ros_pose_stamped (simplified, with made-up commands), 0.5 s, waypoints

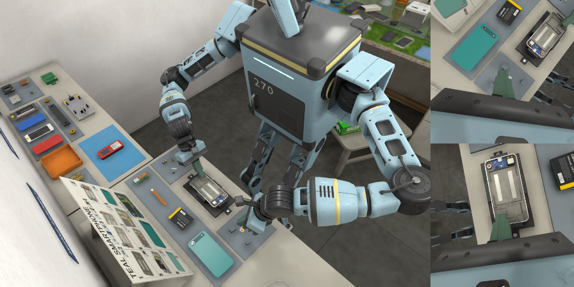R 424 -54 899, 1 48 -88, 100 1 1, 0. L 476 214 954, 25 -43 -87, -88 -48 -1, 0. Base. Camera 810 514 1845, -42 -51 -75, -74 67 -4
right_pose: {position: {x: 0.4236, y: -0.0539, z: 0.8986}, orientation: {x: -0.682, y: -0.688, z: -0.179, w: 0.172}}
right_gripper: {position: 0.0000}
left_pose: {position: {x: 0.4758, y: 0.2136, z: 0.9543}, orientation: {x: 0.829, y: -0.496, z: 0.226, w: 0.126}}
left_gripper: {position: 0.0000}
base: {forward: 0.0000, left: 0.0000, turn_left: 0.000}

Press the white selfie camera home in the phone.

right_pose: {position: {x: 0.4237, y: -0.0539, z: 0.9017}, orientation: {x: -0.681, y: -0.691, z: -0.173, w: 0.171}}
left_pose: {position: {x: 0.4776, y: 0.2138, z: 0.9546}, orientation: {x: 0.829, y: -0.496, z: 0.226, w: 0.126}}
base: {forward: 0.0000, left: 0.0001, turn_left: 0.000}
